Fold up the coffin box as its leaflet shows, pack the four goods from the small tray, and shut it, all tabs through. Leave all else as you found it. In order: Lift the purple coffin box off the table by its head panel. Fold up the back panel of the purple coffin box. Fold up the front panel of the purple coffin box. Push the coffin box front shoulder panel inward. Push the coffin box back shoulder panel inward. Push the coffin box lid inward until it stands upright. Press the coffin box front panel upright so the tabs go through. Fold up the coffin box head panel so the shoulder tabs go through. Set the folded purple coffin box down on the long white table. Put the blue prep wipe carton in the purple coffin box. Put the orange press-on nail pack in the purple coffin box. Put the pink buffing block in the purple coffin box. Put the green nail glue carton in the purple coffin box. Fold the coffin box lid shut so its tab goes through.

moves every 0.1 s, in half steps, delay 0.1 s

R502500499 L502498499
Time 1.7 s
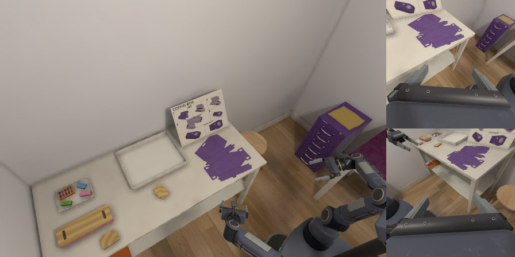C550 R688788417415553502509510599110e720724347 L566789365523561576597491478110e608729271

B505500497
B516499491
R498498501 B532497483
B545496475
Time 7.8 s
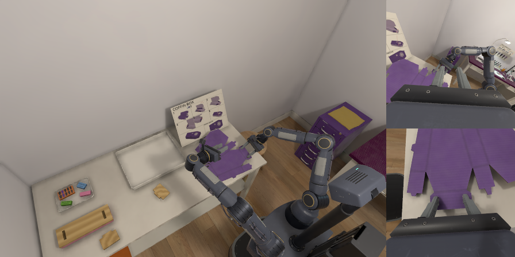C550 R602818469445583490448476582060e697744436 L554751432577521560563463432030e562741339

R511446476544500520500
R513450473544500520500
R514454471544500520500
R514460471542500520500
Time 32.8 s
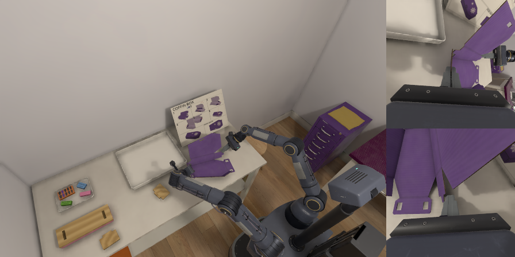C550 R561823472435572475465500594000e653754435 L509810428535568564575439524001e554753351

R516466451
R506466452
R494472460
R490478468
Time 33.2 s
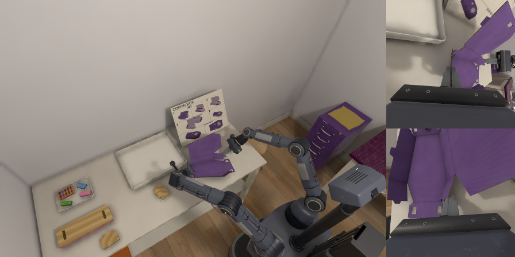C550 R563817462434571476466500594000e658746430 L509809428535568564575439524001e554753351

R491484478
R494490487
R498496494
R510506512
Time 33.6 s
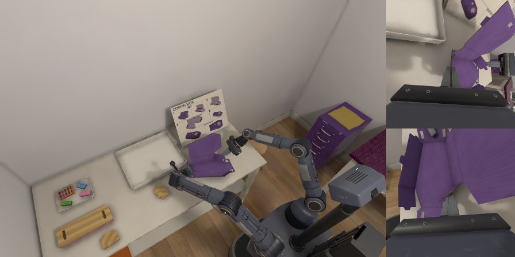C550 R561814458434572476466500594000e658744427 L509809428535568564575439524001e554753351

R529524541
R536532568498500507500
R524518578495500516500
R500496573493500523500
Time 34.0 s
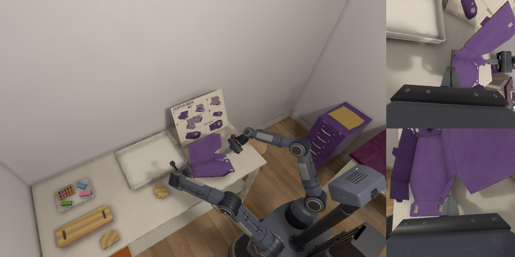C550 R565818465433570476466500594000e659747431 L509809428535568564575439524001e554753351

R471482563493500523500
R452478542495500516500
R443480513
R454484493
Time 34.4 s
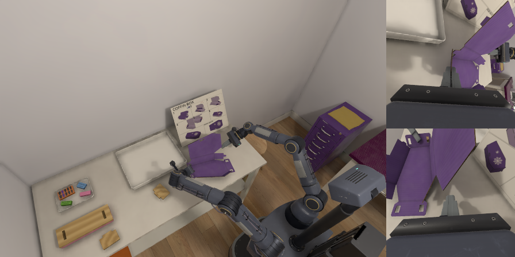C550 R560816478424559473466500594000e657758441 L509809428535568564575439524001e554753351

R477490493
hold
hold
hold
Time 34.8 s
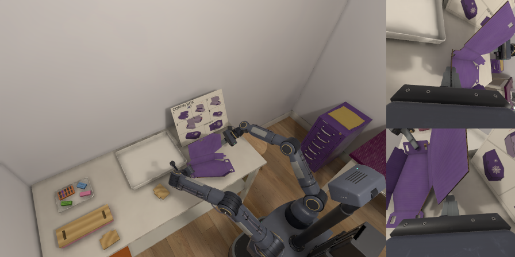C550 R554814478424558473466499594000e653760440 L509809428535568564575439524001e554753351

R510484486
R518470471 L502498499502500499500
R522462462
R520468458
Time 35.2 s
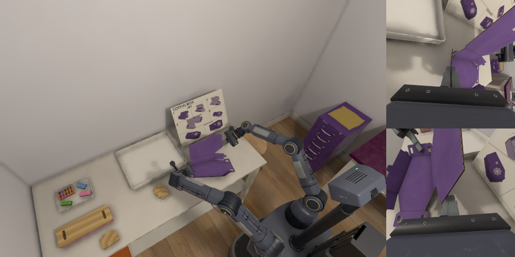C550 R556810474423558473466499594000e656756439 L509809428536568564575438524001e554753351

R517472455 L502498499499498503500
R514476458 L504496499497498509500
R510486472 L506494500491500526500
L509494501487500538500
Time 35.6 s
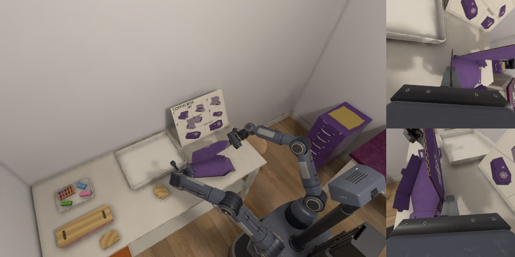C550 R559805466423558473466499594000e661748434 L509809427532570563578442525001e555752350

L509494501488500541500
L507494502488500537500
L504496501493498523500
R507500502 L502498499497498509500
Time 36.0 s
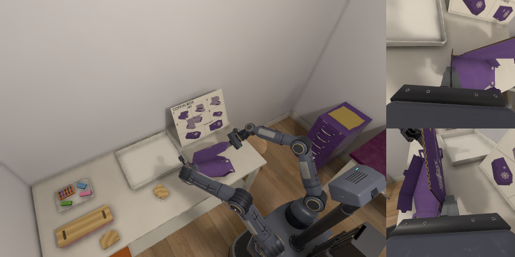C550 R559805465423558473466499594000e662747433 L510808428512582557590467528001e564743350

R531504520
R559506530500502500500
R573506500497514499500
R566504448496526499500
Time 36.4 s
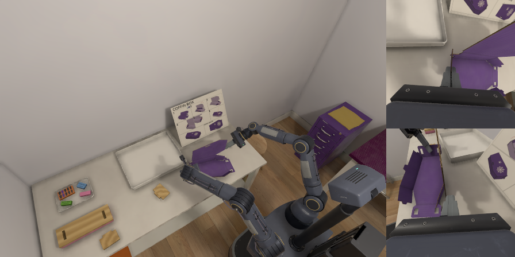C550 R567806470423558474468500595000e665747434 L510809428510582556590469529001e566742350

R551500409494534500500
R541498389492540500500
R530500380491542499500
R522502382491540499500 L502498499
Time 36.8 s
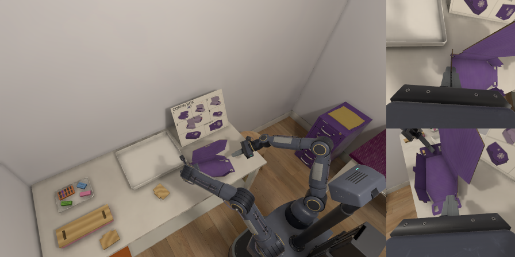C550 R577806451418557491493505600000e681734422 L510808428510582556590469529001e566742350

R503506382492540500500
R481508384492540500500
R456514398493538498500
R436518407493538498500
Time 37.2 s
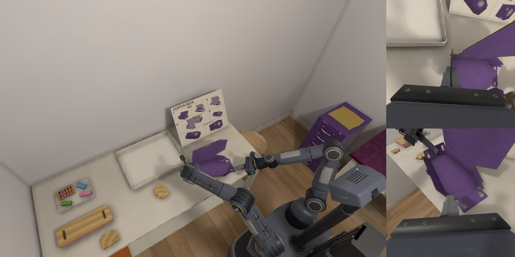C550 R576808427419557511521511597000e688729413 L510808428510582556590469529001e566742350

R417522421494536500500
R411526442494530502500
R416532474496518501500
R434532502
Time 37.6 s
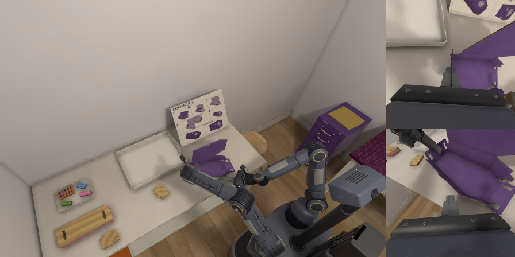C550 R559813412424559527543515589000e668732413 L510808428510582556590469529001e566742350

R462520514
hold
hold
hold
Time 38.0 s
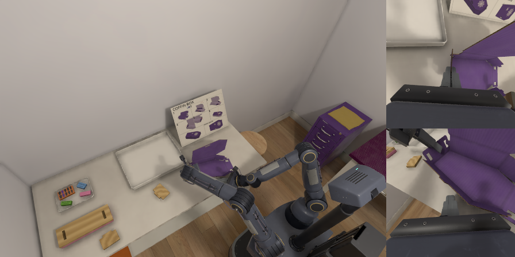C550 R552817413424559528544515588000e657736413 L510808428510582556590469529001e566742350

hold
hold
R501490510502500499500
R502482520
R501480529
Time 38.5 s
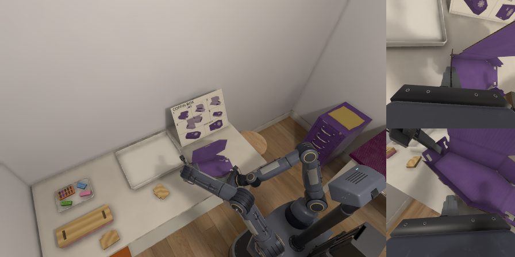C550 R552816415424559528544514589000e658736414 L510808428510582556590469529001e566742350

R501486529 L502498499501500502500
R499492523 L504498499498500507500
R499496517 L506498500495500516500
L509496501489502533500
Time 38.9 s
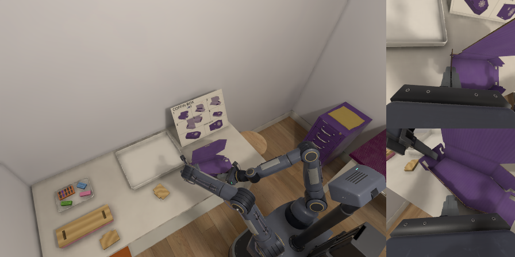C550 R551814420424559528544514589000e660736415 L510808428507583556591472530001e567742350

L511496503484502549500
R502498499 L513496502482502556500
L513496502482500556500
L511498501485500545500
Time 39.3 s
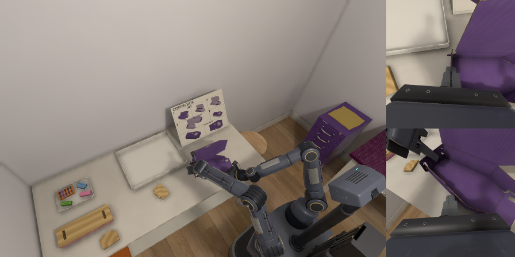C550 R551814421424559528544514589000e660736415 L512808429479586546595507531001e578736351

L508498500489502533500
R501498497 L504498499494502521500
L504498499497500511500
hold
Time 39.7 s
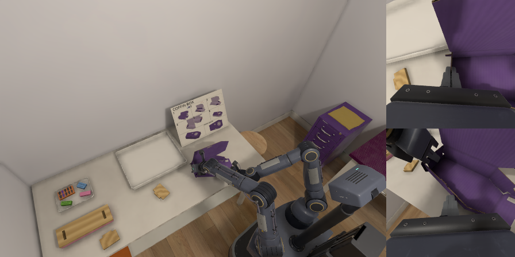C550 R551813421424559528544514589000e660736415 L513808429462583541591527530001e588733353

R506498494
R528494477 L499500498501502496500
R555486462500498500500 L497500499505502488500
R585484478503490497500 L497494497506500486500
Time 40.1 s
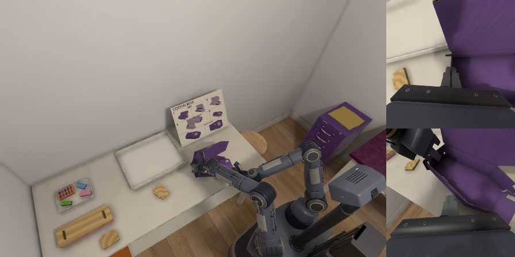C550 R555813418424559528544514589000e662735414 L513808429464584541592525530001e588733353

R600488507506480492500 L497490499504500486500
R591494524505478490500 L500488500504500486500
R573496527504480492500 L497490499505500488500
R559500528502482493500 L499490498505500488500
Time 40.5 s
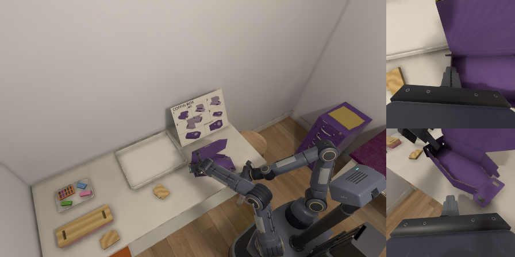C550 R573811419424562521533509594000e680730412 L512807429473586544594514531001e583734351

R553500530502484493500e557502509 L499490498505500488500
R546498532505486494500e554514531 L499492498503500491500
R540502536505486494500 L499494498502500493500
R537502537505484494500 L500494500502500493500
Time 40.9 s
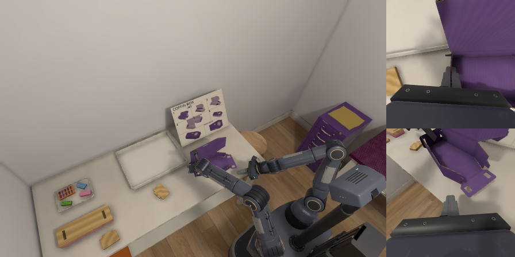C550 R583811425425564514523506597000e692730414 L512805429479586546595506531001e580735350

R535500533505484494500 L502494499502500493500
R526504551504484492500 L502494499502500493500
R507510582504480492500
R490514597504478492500
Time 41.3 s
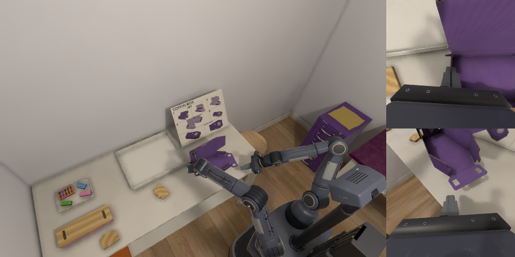C550 R589811435427568507512503599000e702736425 L512804428483586547595501531001e579735350

R480514586505482494500
R482510556505488496500
R491504524503494497500
hold
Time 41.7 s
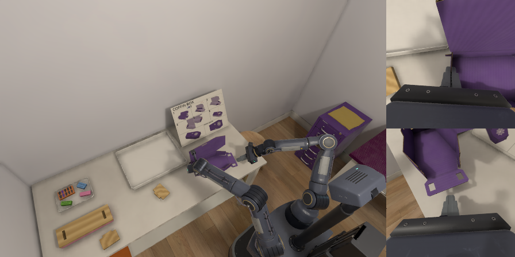C550 R585814451429570500500500600000e703751443 L512805429484587547595501531001e579735350

R499498498
hold
hold
L499500498
hold
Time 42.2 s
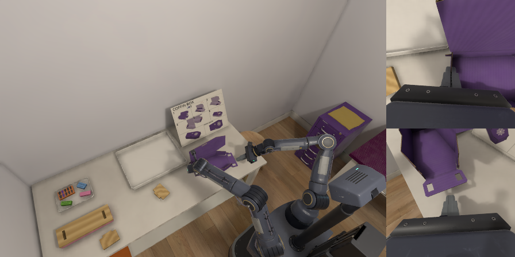C550 R585814451429571500500500600000e702752444 L512805429484587547595501531001e579735350

hold
L499498498
hold
hold
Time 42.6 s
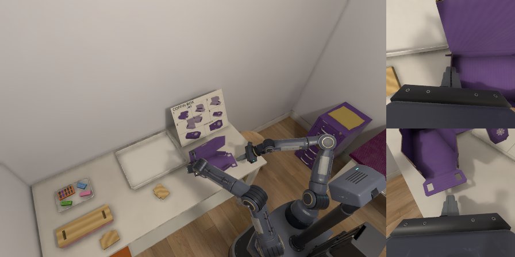C550 R585814451429571500500500600000e702752444 L511805428483587547595501531001e578735350

R481492491
R460484485499500503500
R464472490
R482466502
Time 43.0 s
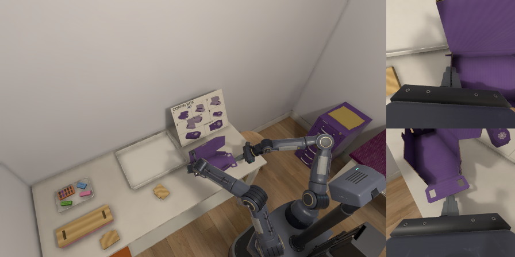C550 R580813449429570500500500600000e699752444 L511805428483586547595502531001e578735350

R484460503
R479466500
R475474495
R475480493
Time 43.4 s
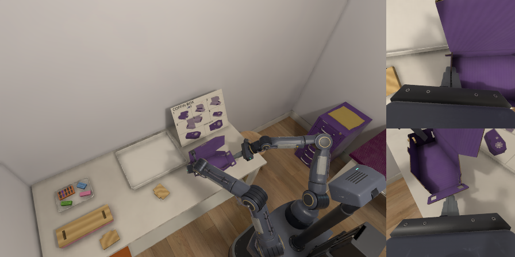C550 R577805450429570500500501600000e696752444 L511805429483586547595501532001e579735350

R477486493
R477490493
R479494492
R483498493
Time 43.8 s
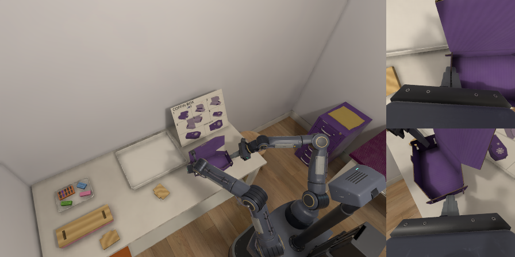C550 R572803448429570500500500600000e692751444 L511805429483586547595501532001e579735350

hold
R499496498
R523476506
R551456516500500500540e549484483
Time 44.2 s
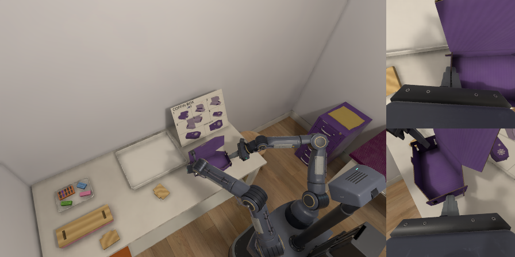C550 R571803448429570500500500600000e690751444 L511805428483586547595501532001e578735350

R579446526500502500500
R596450533e588494479 L501494497501502502500
R607466542500504500500e598508484 L496478495499502509500
R611482547500506500500e600524490 L491456492495504518500
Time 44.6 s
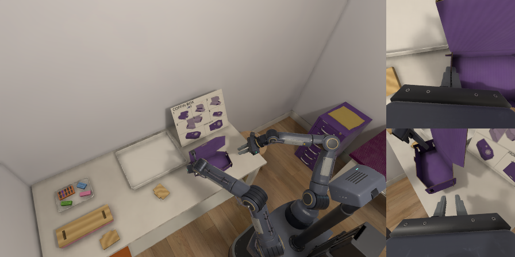C550 R587792454429570501501500600029e703748440 L511804428483586547595502530001e578735350

R611492547500508500500e596534491 L486434488493506525500
R614494550500508500500e595542489 L483424484492508530500
R614494550500508500500e588538481 L483426484492506530500
R612494549500508500500 L486440488493506525500
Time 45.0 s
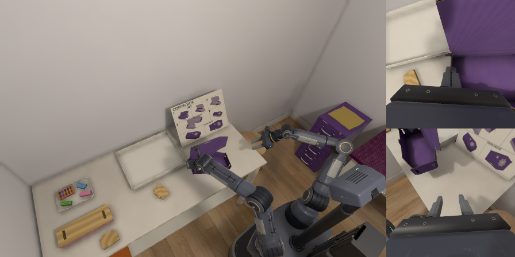C550 R610791464428570505507500600040e724754437 L508791426469584544594521526001e583733348

R612494549500508500500e578546480 L492464494496504514500
R614494550500508500500e574556483 L497486497
R614494550500508500500
R609494548500508500500
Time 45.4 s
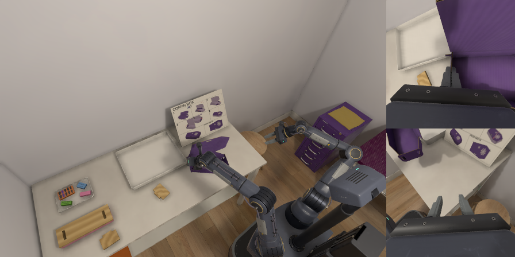C550 R633789475428569509513500599040e740763432 L507785425463583543593530523001e586731346

R599496543500508500500
R582496535500506500500
R548498521500504500500
R519498507
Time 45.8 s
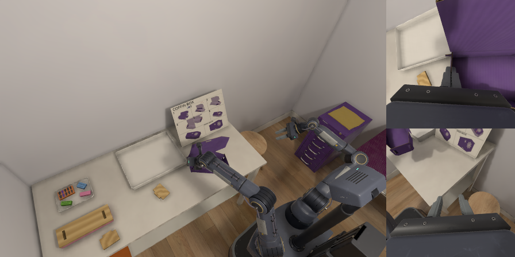C550 R652788484429569513518500598040e750770427 L507785425463583543593530523001e586731346

hold
hold
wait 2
R499498496
hold
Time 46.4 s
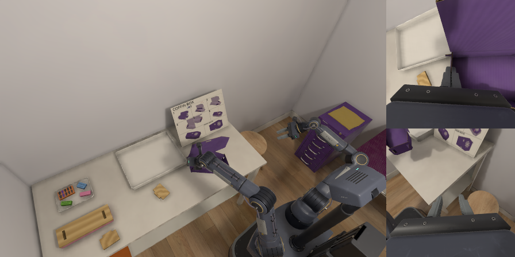C550 R653789484429569513518500598040e751771427 L507785425463583543593530523001e586731346

hold
R499498498
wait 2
R499492498e498490501 L499492498e503492503
R499480498e497478499 L499480498e503480503
R499466498e500466500 L501466497e503468501
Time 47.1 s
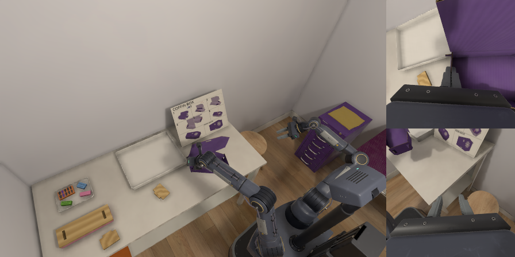C550 R652787484429569513518500598040e751770427 L507784425463582543593530523001e586731347

R501456497e498460501 L501456497e500460500
R501444497e496452501 L501444497e500456500
R499446496e496452501 L499446496e500456500
R499450496e498454501 L499452496e500458500
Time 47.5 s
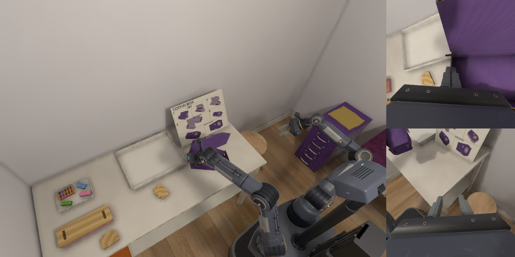C550 R653778484429569513518500598040e750762427 L507774425463582543593530523001e586723347

R499454496e498456501 L499456498e500458500
R501458497e501458502 L499458498e501458502
R499456498e499456503 L499454498e501456502
R499454498e499456503 L501454497e500456500
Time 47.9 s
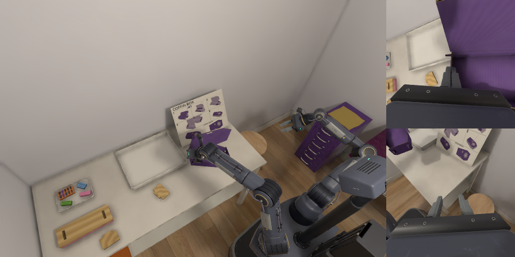C550 R653769484429569513518500598040e750753427 L507765425463582543593530523001e586714347

R499454498e498456501 L501454497e500456500
R501456497e500458500 L501458497e500458500
R501454497e500456500 L499456498e500456500
R501454496e498456501 L499456498e500456500
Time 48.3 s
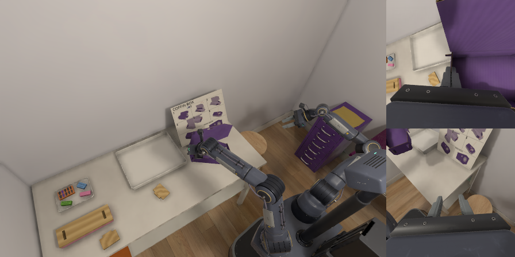C550 R653759484429569513518500598040e750743427 L507756425463582543593530523001e586705347

R499456496e498456501 L499456496e500456500
R499458496e499458503 L501458497e500456500
R499464498e501460502 L501464497e501456502
R499474498e503468501 L499474498e501464502
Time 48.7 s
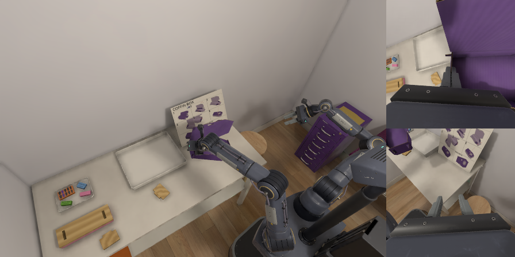C550 R652751484429569513518500598040e750734427 L507747425463582543593530523001e586696347

Le501484502
R501496497
hold
hold
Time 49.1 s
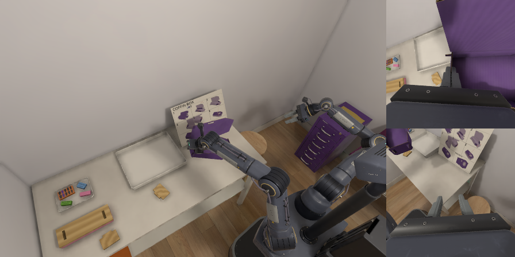C550 R653749484429569513518500598040e751730427 L507745425463583543593530523001e586691347

L501496496
hold
B501504499
B502510499
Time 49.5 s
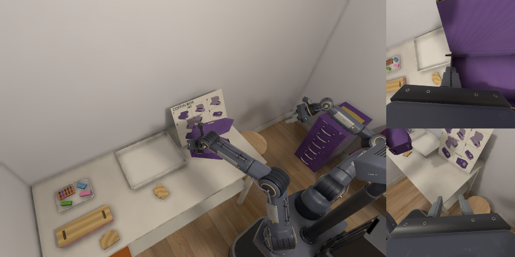C550 R653749484429569513518500598040e751730427 L507745425463582543593530523001e586691347

B504518498
B506525497
B508533495
B509539495
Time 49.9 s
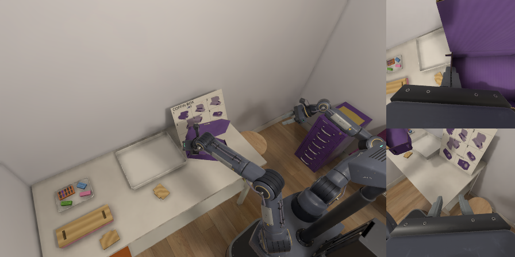C550 R646749480429569513519500598040e745730423 L500745423463582543593530522001e580691344

B510545494
B511550493
B513557492
B515562492
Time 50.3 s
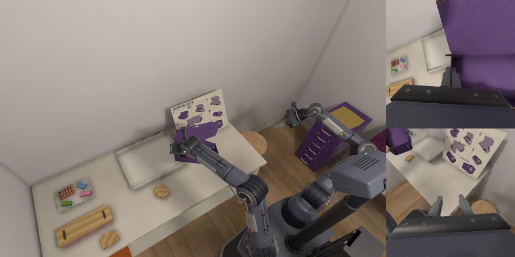C550 R631749472429569515521500598040e730730414 L484745417464582544593530520001e563691338

B516566492
B516568492
B516572490
B516571491
